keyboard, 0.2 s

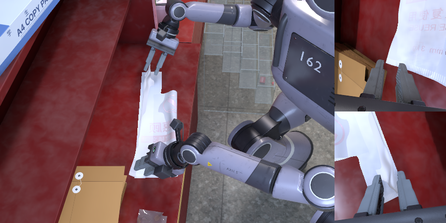R -116 922 955, -44 78 -44, -90 -39 21, 26. L -128 921 572, -68 70 21, 70 71 -10, 24. Camera 968, -5 77 64, 100 7 0

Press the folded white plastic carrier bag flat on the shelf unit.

R> d1 r9 L> d2 r10 s1
